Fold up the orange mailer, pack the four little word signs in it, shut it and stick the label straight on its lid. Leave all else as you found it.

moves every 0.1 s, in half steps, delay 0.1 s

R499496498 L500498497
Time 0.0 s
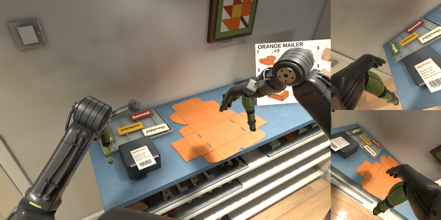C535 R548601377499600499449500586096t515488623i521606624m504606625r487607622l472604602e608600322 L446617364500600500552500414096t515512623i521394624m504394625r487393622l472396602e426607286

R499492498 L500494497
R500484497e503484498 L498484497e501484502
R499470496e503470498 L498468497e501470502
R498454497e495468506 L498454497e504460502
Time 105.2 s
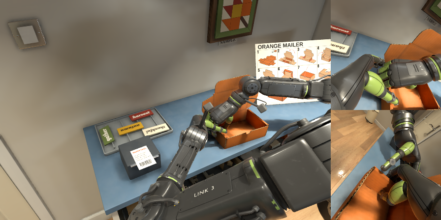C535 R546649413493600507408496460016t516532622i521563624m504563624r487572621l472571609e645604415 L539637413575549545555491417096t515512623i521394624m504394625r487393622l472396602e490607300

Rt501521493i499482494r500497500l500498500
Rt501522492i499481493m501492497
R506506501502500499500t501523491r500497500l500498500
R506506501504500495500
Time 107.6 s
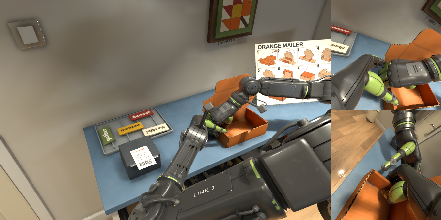C535 R546650413493600507408497460003t514538622i518556623m504557623r488560620l473564609e645604415 L539637413575549545555491417096t515512623i521394624m504394625r487393622l472396602e490607300

hold
Rt504524490i503482493m500491497r500499500l500499500
hold
Rt504518493i504487496m501493497 L504500502501498502500
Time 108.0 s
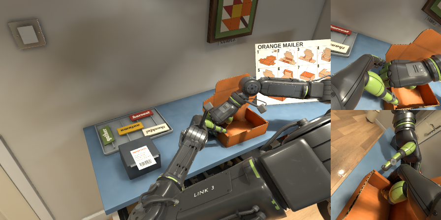C535 R546650412493600507408497460004t512537622i516555624m503556624r488559620l473564609e645604415 L539637413575549545555491417096t515512623i521394624m504394625r487393622l472396602e490607300

Rt503513496i504490497m501494498r499501501 L503504505500496500500
R506506501t502510497i503492497m501495498 L503508505500494500500
Rt500507498i500493497m500496498 L502514503
R506510498t500506498 L503520500
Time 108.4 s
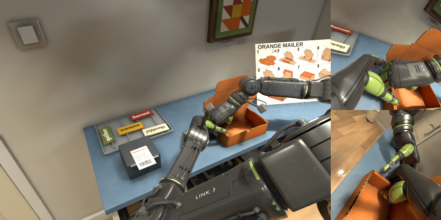C535 R546650413493599507408496460005t514536623i521555624m504556624r487560621l473563609e645604415 L539639414573550547558492419096t515512623i521394624m504394625r487393622l472396602e492610300

Rt500505499m500497499r500499500 L503520500
R506512501t501504499 L503516500
R506512501i500495498m500498499
R504510499i500496499l500501500 L504506499t497499500
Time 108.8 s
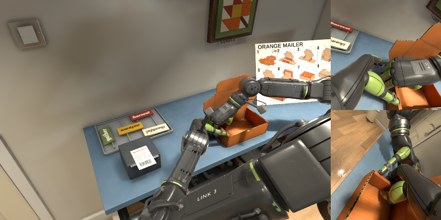C535 R546651413493599507408497460005t513534623i521554624m504555623r487559621l473563609e645605414 L539642414573549547558491419096t518513623i521394624m504394625r487393622l472396602e493611300

L504504499
Rt502506499i499495499 Lt495498500
Rm500498500
Lt494497501
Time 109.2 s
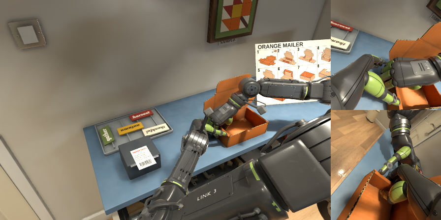C535 R546651413493599507408497460006t514534623i520554625m504555623r487559621l473564609e645605414 L539642414573549547558491419096t518514622i521394624m504394625r487393622l472396602e493611300

Rm500497499 Lt494497501
Rt502507498i500494498 Lt494496501
hold
L504486499
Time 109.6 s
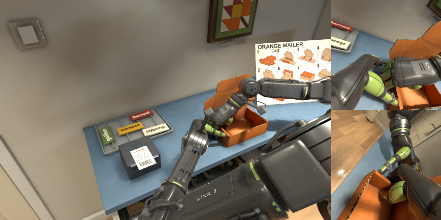C535 R546651413493600507408497460005t514534623i521554625m504555623r487559621l473564609e645605414 L539643414573550546558491419096t512511623i521394624m504394625r487393622l472396602e493611300

L503458500
L503452500t502500500
L504482499500498500500t503501500
R504502499 L506510501t503502500
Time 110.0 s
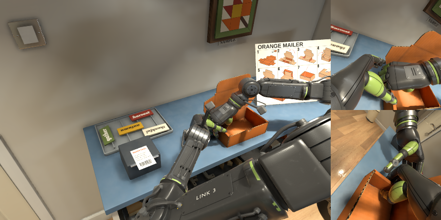C535 R546651413493599507408497460005t514534623i521554625m504555623r487559621l473564609e645605414 L540637414573550547558492419096t513510623i521394624m504394625r487393622l472396602e492610300

R504498499 L506522501e506508501
L503524500t502501500e506506501
L502530499e509510499
R503502500 L502528499e509510499
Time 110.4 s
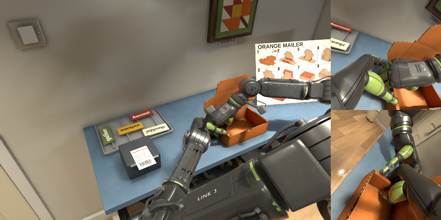C535 R546651413494600507408497460005t514534624i521554625m504555623r487559621l473564609e646605414 L540642415573549548558491419096t518514623i521394624m504394625r487393622l472396602e494612300

R502504499498500501500 L503518498t497499500e504508499
R502504499 Lt494497500e504506499
Rt503508498i500496499m500498500 L506500501501498502500t497498500
hold
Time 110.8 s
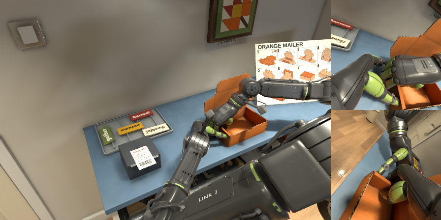C535 R546651413493600507408496460005t514533624i521553624m504554623r487559621l473564609e646605414 L540645414573550547559491419096t514513622i521394624m504394625r487393622l472396602e495613300

hold
L503498500t500498501
hold
Lt501498501
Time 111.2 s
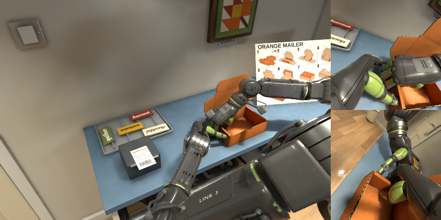C535 R546651413493600507408496460005t514533624i521553625m504554624r487559621l473564609e646605414 L540645414573550548559491419096t513512623i521394624m504394625r487393622l472396602e495613300

hold
L503486500t502499500
L503458500
L503448500500498500500t503500500
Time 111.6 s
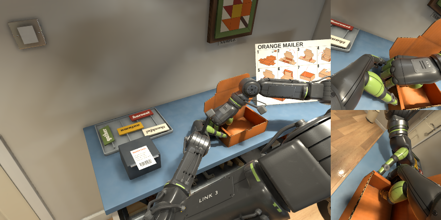C535 R546651413493600507408496460005t514533624i521553625m504554624r487559621l473564609e646605414 L540641414573550548559492419096t513511623i521394624m504394625r487393622l472396602e494612300

L506472498500494500500t503500500
R502502499 L506500498500492500500t501501500
R502498499 L506514498t500501500
R502496499 L502524499e506508498
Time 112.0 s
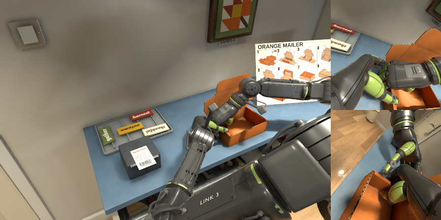C535 R546651413493600507408496460006t514533624i521553625m504555624r487559621l473564609e646605414 L541639414571549551562491422096t516512623i521394624m504394625r487393622l472396602e496614299

R502498499t503509498m500497499 L502538499e509510499
R502502499 L502538499t499500500e510510498
L505528497t493497501e509510499
R502504499 L506518498t490496501e509510499
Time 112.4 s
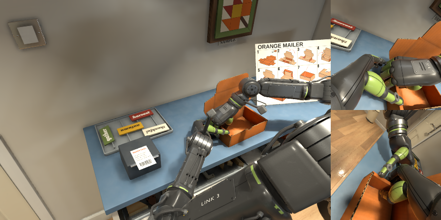C535 R546651413493600507408496460006t514533624i521553625m504554624r487559621l473564609e646605414 L540644414572548550561490422096t528516622i521394624m504394625r487393622l472396602e496615299

Le510512498
Lt483495502
Lt481493502
Lt479493502
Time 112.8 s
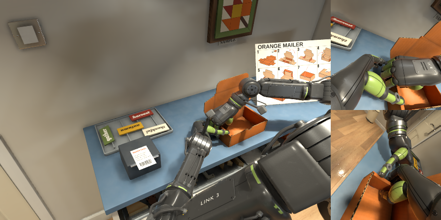C535 R546651413493600507408496460005t514533624i521553625m504554624r487559621l473564609e646605414 L540644414572548550561489422096t528516622i521394624m504394625r487393622l472396602e496614300

Lt479492502
L506504498t478492501
L506488498t475491501
L504480499t474491500
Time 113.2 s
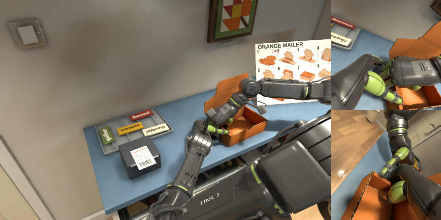C535 R546651413493600507408496460005t514533624i521553625m504554624r487559621l473564609e646605414 L541642414572548550561489422096t521513623i521394624m504394625r487393622l472396602e496614300

L503480500t475492498
L504486502
L510490503t497499500
L508498501t513505501
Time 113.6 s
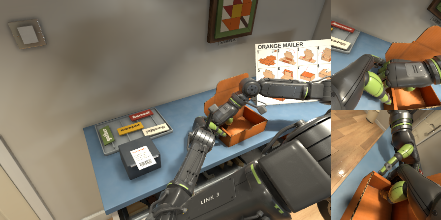C535 R546651413493600507408496460005t514533624i521553625m504555624r487559621l473564609e646605414 L542639415571550550562491422096t497506622i521394624m504394625r487393622l472396602e496615300

L506508501t516506501
L503512500t517506501
L504516499t516504500
L507514500t510502500
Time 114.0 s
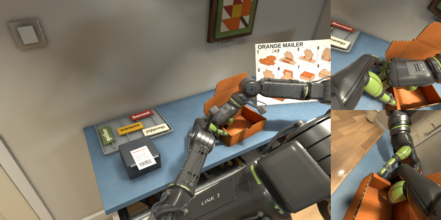C535 R546651413493600507408497460006t514533624i521552624m504555624r487559621l473564609e646605414 L541642415571550550562492422096t513512623i521394624m504394625r487393622l472396602e497615300

L508512501t507501500
L506508501t504501500
hold
Rt505510497i500498499 L507502500t501499500
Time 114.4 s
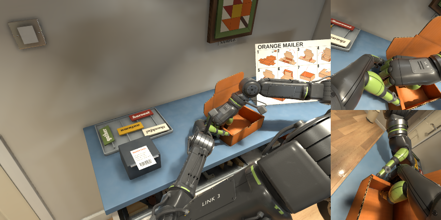C535 R546651413493600507408497460006t514532624i521552624m504555624r487559621l473564609e646605414 L541644415571549550561491422096t519514622i521394624m504394625r487393622l472396602e497616300

Lt500498500
Lt499498500
Lt498497501
hold
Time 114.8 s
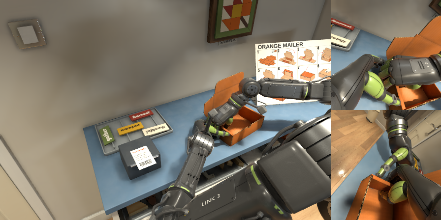C535 R546651413493600507408497460006t514532624i521552624m504555624r487559621l473564609e646605414 L541644415571549550561491421096t519514622i521394624m504394625r487393622l472396602e497616300

hold
Lt498496501
Lt497496501
Lt496495501
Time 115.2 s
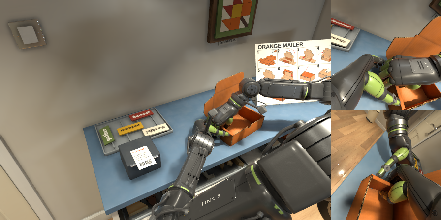C535 R546651413493600507408497460006t514532624i521552624m504555624r487559621l473564609e646605414 L541644415571549550561491421096t518514622i521394624m504394625r487393622l472396602e497616300

Lt496495501
Lt495495501
Lt495494501
Lt495494501
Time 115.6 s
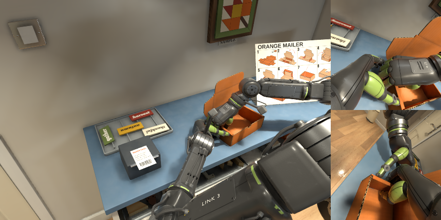C535 R546651413493600507408497460006t514532624i521552624m504555624r487559621l473564609e646605414 L541644415572549550561491421096t517514622i521394624m504394625r487393622l472396602e497615300

Lt495493501
Lt495493501
hold
Lt495495500
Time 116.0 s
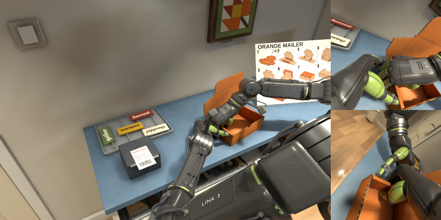C535 R546651413493600507408497460006t514532624i521552624m504555624r487559621l473564609e646605414 L541643414572549550561490421096t517512623i521394624m504394625r487393622l472396602e497615300

Lt494495500
hold
Lt493495500
hold
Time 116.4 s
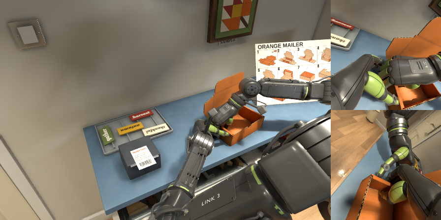C535 R546651413493600507408497460006t514532624i521552624m504555624r487559621l473564609e646605414 L542643414572549549561490421096t516512622i521394624m504394625r487393622l472396602e497615300

hold
Lt500498501
Lt503498501
Lt504498501
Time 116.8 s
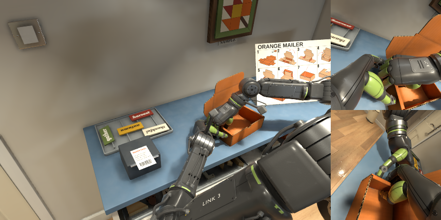C535 R546651413493600507408496460006t514532624i521552624m504555624r487559621l473564609e646605414 L542644415571550550561491422096t509508623i521394624m504394625r487393622l472396602e498616300

Lt505498501
Lt506499501
Lt507499501
Lt508499501
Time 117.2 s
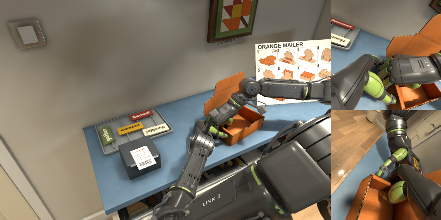C535 R546651413493600507408496460006t514532624i521552624m504555624r487559621l473564609e646605414 L542645415571550550561491422096t511508623i521394624m504394625r487393622l472396602e498616300

Lt508499501
Lt508499501
Ri499499500 Lt508500500
Lt508500500
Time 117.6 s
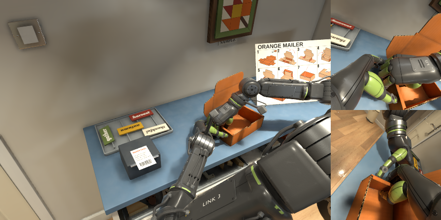C535 R546651413493600507408497460006t514532624i521552624m504555624r487559621l473564609e646605414 L542645415571550550561492422096t514508623i521394624m504394625r487393622l472396602e498616300

Lt508500500
hold
hold
Lt507499501
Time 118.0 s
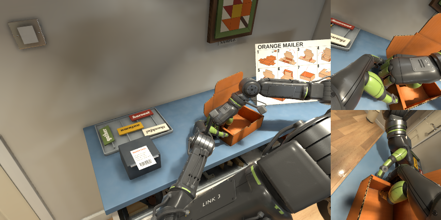C535 R546651413493600507408497460006t514532624i520552625m504555624r487559621l473564609e646605414 L542645415571550550561492422096t515509623i521394624m504394625r487393622l472396602e498616300

hold
hold
Lt506500500
hold
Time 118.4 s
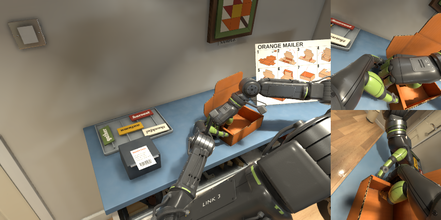C535 R546651413493600507408497460006t514532624i520552624m504555624r487559621l473564609e646605414 L542645415571550550561492422096t516509624i521394624m504394625r487393622l472396602e498616300

hold
hold
hold
hold
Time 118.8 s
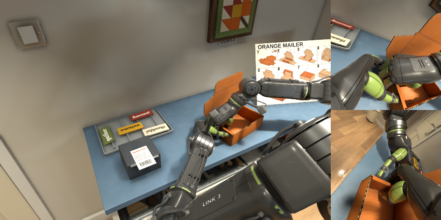C535 R546651413493600507408497460006t514532624i520552624m504555624r487559621l473564609e646605414 L541645415571550550561492422096t517509623i521394624m504394625r487393622l472396602e498616300

hold
hold
Lt504499499
hold
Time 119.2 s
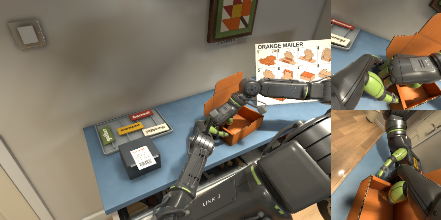C535 R546651413493600507408497460006t514532624i520552624m504555624r487559621l473564609e646605414 L542645415571550550561492422096t516509623i521394624m504394625r487393622l472396602e498616300

hold
L504494502500498500500t499499500
hold
Lt503498501
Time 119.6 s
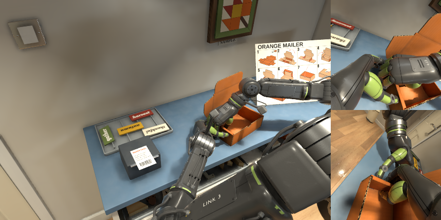C535 R546651413493600507408497460006t514532624i520552625m504555624r487559621l473564609e646605414 L542644415571550550562492422096t514509622i521394624m504394625r487393622l472396602e498616300

L503498500t502499500
Lt506499500
Lt504499500
hold
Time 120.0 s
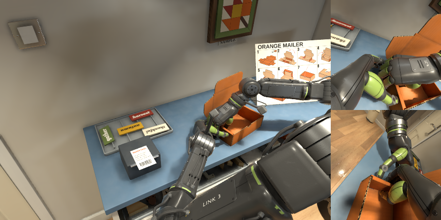C535 R546651413493600507408497460006t514532624i520552624m504555624r487559621l473564609e646605414 L542644415571550550562491422096t515510622i521394624m504394625r487393622l472396602e498616300

Lt503499501
hold
hold
Ri501500500r500499499
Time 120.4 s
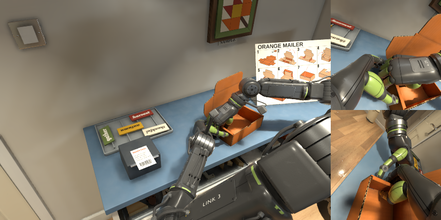C535 R546652413493600507408497460006t514532624i520552624m504555624r487559621l473564609e646605414 L542644415571550550562491422096t516510623i521394624m504394625r487393622l472396602e498616300

hold
hold
hold
hold
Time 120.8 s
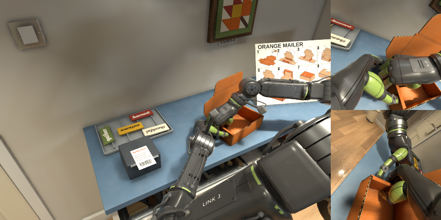C535 R546652413493600507408497460007t514532624i521552625m504555624r487559620l473564609e646605414 L542644415571550550562492422096t516510623i521394624m504394625r487393622l472396602e498616300

hold
hold
hold
hold
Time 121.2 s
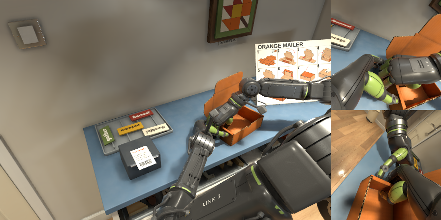C535 R546652413493600507409497460007t514532624i521552625m504555624r487559620l473564609e646605414 L542644415571550550562492422096t516510623i521394624m504394625r487393622l472396602e498616300

hold
hold
hold
hold
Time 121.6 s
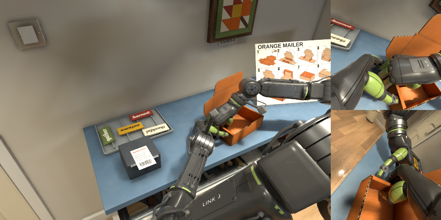C535 R546652413493600507409497460007t514532624i521552625m504555624r487559620l473564609e646605414 L542644415571550550562491422096t516510623i521394624m504394625r487393622l472396602e498616300

hold
hold
hold
hold
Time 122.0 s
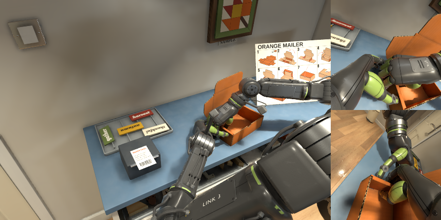C535 R546652413493600507409497460007t514532624i521552625m504555624r487559620l473564609e646605414 L542644415571550550562492422096t516510623i521394624m504394625r487393622l472396602e498616300

hold
hold
hold
L502490499
